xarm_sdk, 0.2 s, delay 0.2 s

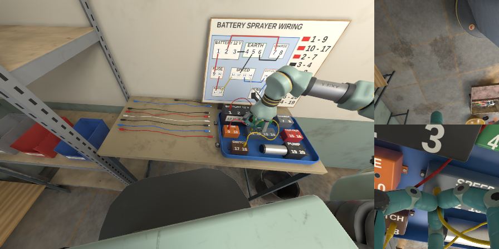R 407 -381 74, 0 0 -100, -50 -87 0, 2, tips 0 -7 131, 9 3 132, -9 4 132. L 219 384 326, 0 0 -100, 0 -100 0, 142, tips 0 82 147, 71 -41 147, -71 -41 147. Base. Head -10 50. Camera 98 -12 531, 63 -11 -77, -17 -99 0
right.set_servo_cartesian([406.9, -381.2, 73.6, -179.9, 0.0, -30.0])
right.set_gripper_position(11)
right.move_thumb(0.0, -7.4, 130.7)
right.move_index(9.0, 3.4, 132.3)
right.move_middle(-8.9, 4.0, 132.1)
left.set_servo_cartesian([219.3, 383.6, 325.8, -180.0, 0.1, 0.0])
left.set_gripper_position(850)
left.move_thumb(0.0, 82.0, 146.6)
left.move_index(71.1, -41.0, 146.5)
left.move_middle(-71.1, -41.0, 146.5)
base.move(0.0, 0.0, 0.0)
head.move(-9.9, 50.1)

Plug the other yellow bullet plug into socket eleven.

right.set_servo_cartesian([405.1, -382.5, 61.5, -180.0, 0.2, -29.9])
right.set_gripper_position(0)
right.move_thumb(0.0, 2.5, 122.9)
right.move_index(-9.1, -5.7, 117.5)
right.move_middle(9.0, -5.0, 117.2)
left.set_servo_cartesian([219.7, 383.4, 325.8, -180.0, 0.2, 0.0])
base.move(0.1, -0.1, 0.0)
